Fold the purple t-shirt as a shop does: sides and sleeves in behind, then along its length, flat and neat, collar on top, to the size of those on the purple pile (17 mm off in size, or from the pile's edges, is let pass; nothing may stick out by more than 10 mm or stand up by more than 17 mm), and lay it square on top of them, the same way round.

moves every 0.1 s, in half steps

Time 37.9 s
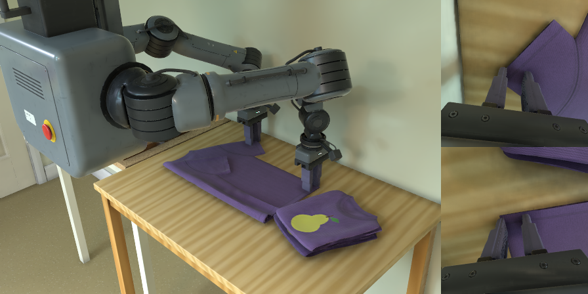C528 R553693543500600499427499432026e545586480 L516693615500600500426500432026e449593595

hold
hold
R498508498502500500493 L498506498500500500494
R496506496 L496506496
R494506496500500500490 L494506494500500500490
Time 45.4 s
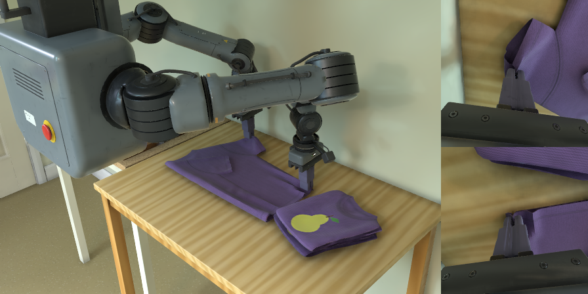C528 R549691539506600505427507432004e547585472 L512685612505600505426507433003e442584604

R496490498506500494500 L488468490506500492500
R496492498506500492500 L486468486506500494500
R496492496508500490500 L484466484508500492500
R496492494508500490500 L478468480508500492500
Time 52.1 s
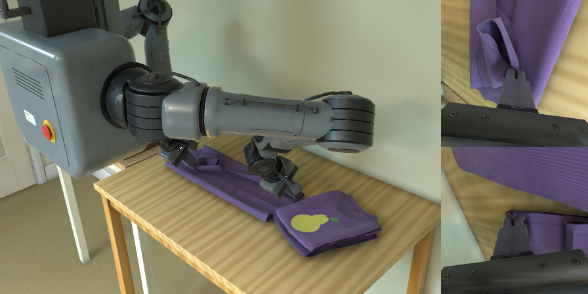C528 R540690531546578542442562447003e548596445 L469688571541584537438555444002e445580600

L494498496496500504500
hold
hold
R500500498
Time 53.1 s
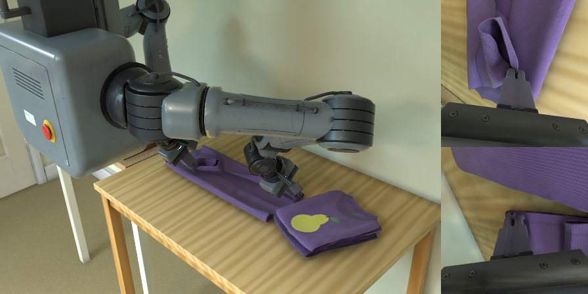C528 R539690531546579541442562447003e548596445 L468688571539585535438553443002e444579601

R502498502 L508488508
R504496504 L512484512
R504496502500500502500 L514482514
R504496502498500502500 L518480518
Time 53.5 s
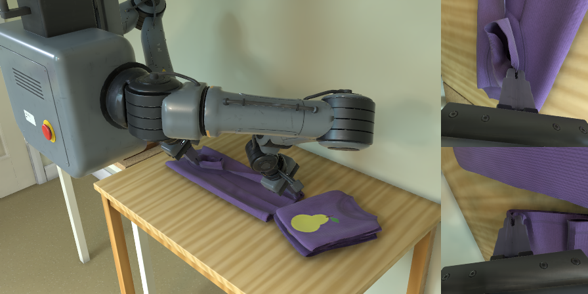C528 R540689531544580541441560446003e548595445 L471684573539585535438553443002e442575603

R504496504498500502500 L520480518
R504496506498500502500 L522480520502498500500
R504496504498500502500 L522480522
R506498504498500504500 L526482526500500502500
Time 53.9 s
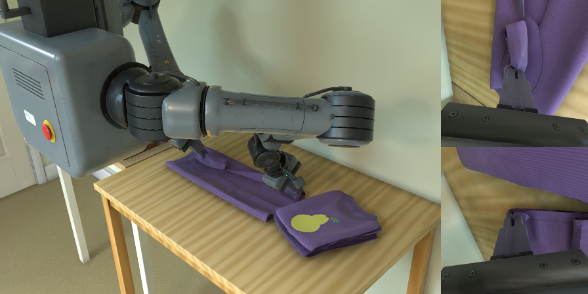C528 R541688532543581539440558445003e549594447 L476680578539585536438553443002e438571606

R506500506 L530482530498500502500
R506500506498500502500 L532484530496500502500
R506500504496500502500 L528488524
R504500504 L518494516498500502500
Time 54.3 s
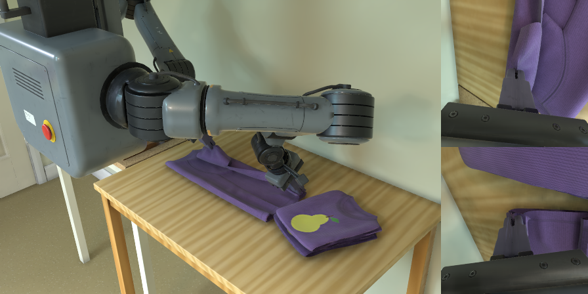C528 R542688533541583538439556444003e549594448 L482677584537586535437551442002e432568610

R500502502498500502500 L506500506
R498502500498500504500 L498506500
R500502498 L494512494e508504496
R500502498 L490516490e512504492
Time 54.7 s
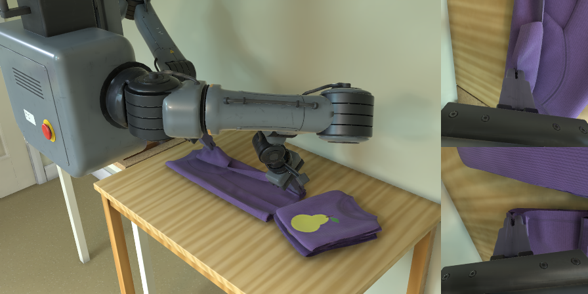C528 R542688533540584537438554443003e549594449 L482679584537586534437551441002e432569610

R498504498498500502500 L486520488e512512494
R496504498 L482524484
R498502498 L480526482
R498504496 L478528480
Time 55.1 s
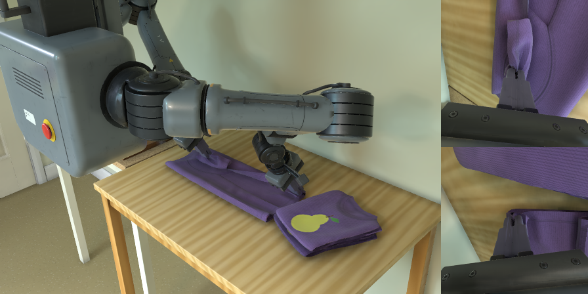C528 R542689533539585536437553443003e549594449 L478684580537586534437551441002e435572609

R496504496 L478526480e508538500
R496504498498500502500 L480522482e500544506
R498502498 L482518484e504536502
L490510490
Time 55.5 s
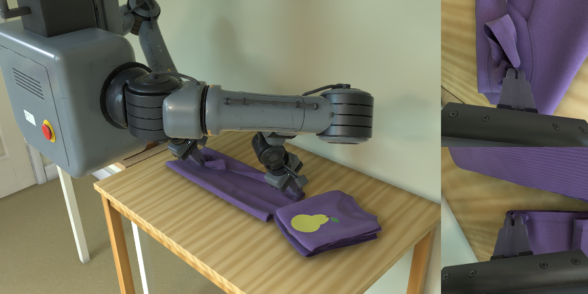C528 R541690532538585535437552443003e549594449 L473689576537586534437550441002e436580609

hold
hold
hold
L500500500
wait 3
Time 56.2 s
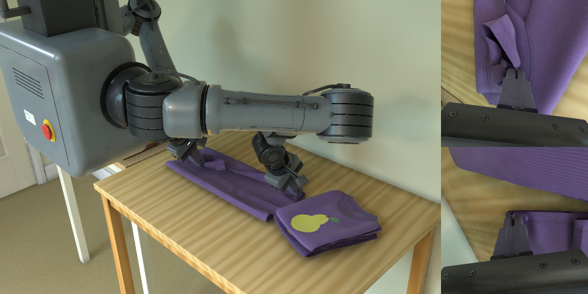C528 R541690532538585535437552443003e549594449 L473689576537586534437551441002e437581609

L504492504498500502500
R500498500498500502500 L508484506498502504500
R502496502 L510480510498502504500
R504496502496500504500 L510478510496500504500
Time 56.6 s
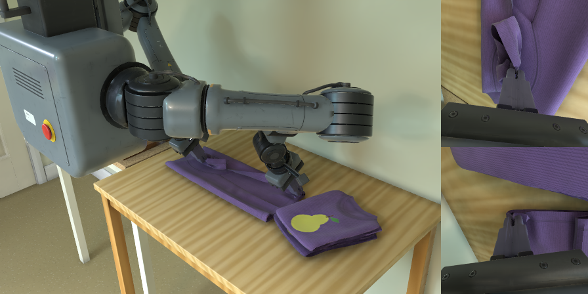C528 R541689532537586534436551442003e549594449 L475685578535588533435548441002e434578610

R502496502496500504500 L510478512496500504500
R502496502496500504500 L512478512496500504500
R502496502496500504500 L514476512496500504500
R504496502496500504500 L516476514496500504500
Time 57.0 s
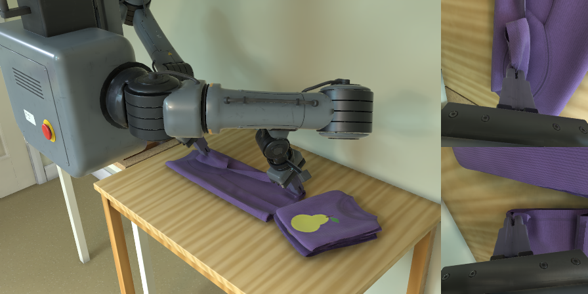C528 R542688533535588532435547440003e549593451 L478680580532590530434544440002e430573613

R504496504496500504500 L518476516496500504500
R502496504496500504500 L518476516494500506500
R502496504496500504500 L518476516494500506500
R504498502494500506500 L520478518496500506500
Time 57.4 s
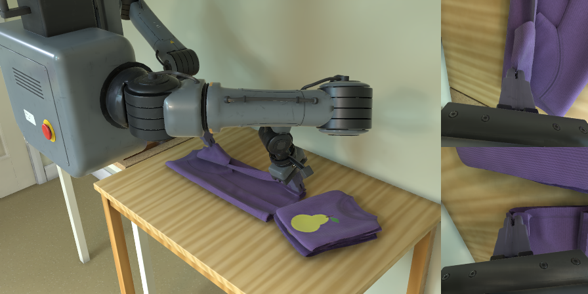C528 R543687534532590529433543439003e549592452 L482675584529592526432539438002e426569615

R506498502494500506500 L522480520494500506500
R506498504494500506500 L526480522494500506500
R504498506494500506500 L530480526494500506500
R506498508494500506500 L532482530494500508500
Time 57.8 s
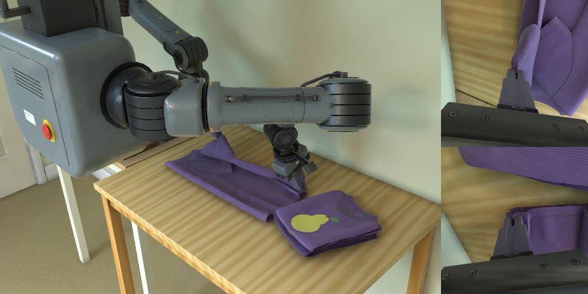C528 R544687535528593525432537437003e549591454 L488671589524595522430533436002e424567615

R508498508496500506500 L534482532492500508500
R508498506496500506500 L536482530492500508500
R506498504494500506500 L532484528494500508500
R506500504494500506500 L526488522494500508500
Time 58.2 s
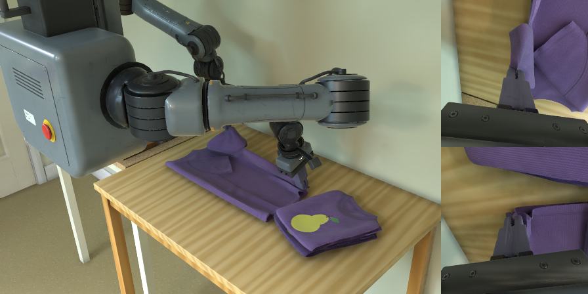C528 R545687536523595521430532436003e549590457 L495667596518597517428525435002e424566615

R502500504494500506500 L516494514
L506498506498500502500
R498500498502500500500 L492502494502500498500
R496500494504500496500 L482504484506500494500e494494502
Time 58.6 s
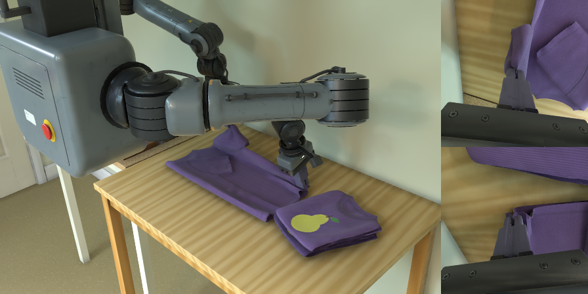C528 R545687536522595521430530436003e549590458 L495667596518597517428524435002e425566614

R494500492504500494500 L476508476506500492500e494494502
R494500494506500494500 L474510476506500490500
R494500496506500494500 L472514478508500490500
R494500494506500492500 L472518478510500490500
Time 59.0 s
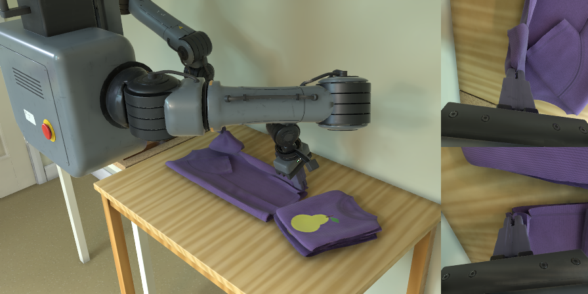C528 R544687535527593524431536437003e549590455 L489669591525594522430533437002e423566615

R494502494508500492500 L474522476510500490500
R494504494508500492500 L474526476508500490500
R494504494506500492500 L476528478508500492500
R494504496506500492500e502502492 L476528480510500492500
